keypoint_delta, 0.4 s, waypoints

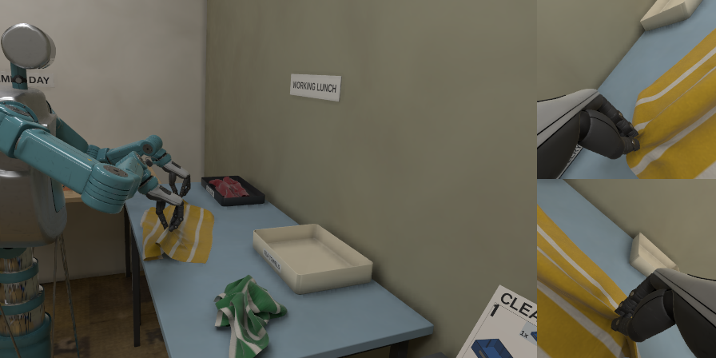R -276 469 1215, 3 100 0, 99 -3 15, 0, tips 16 33 124, 22 47 124, 7 47 125. L -324 478 1585, 2 100 1, -99 2 -13, 0, tips 14 -36 125, 20 -49 125, 5 -50 125. Base. Camera 551, 1 24 97, 100 -5 0

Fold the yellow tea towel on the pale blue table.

R532454505511501502510499505t501527490i497484492m498492496 L502451502506501500515499505t504471488i499518492m500508495 B500500500
